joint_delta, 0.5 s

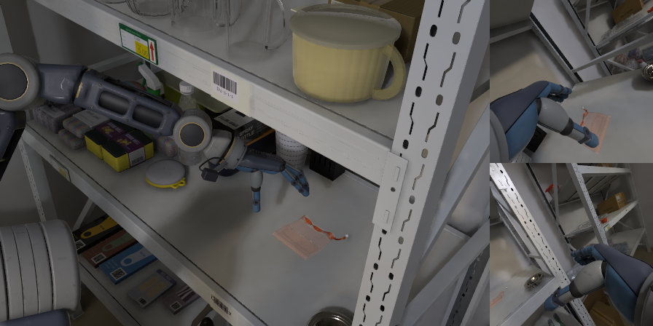R joints 76 23 -33 137 93 97 -78, 334 -473 100, 92 34 -18, 36 -93 11, 81, tips 13 -10 103, 18 89 104, 3 90 105, -11 90 102. L joints 15 35 58 94 -12 9 -4, 728 -212 128, 10 -43 -90, -73 58 -36, 81, tips 13 10 103, 18 -89 104, 3 -89 106, -11 -90 103. Torso joints 393. Camera 131 -701 779, 57 57 -59, 71 -70 2

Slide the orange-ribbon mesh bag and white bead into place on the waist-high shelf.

done
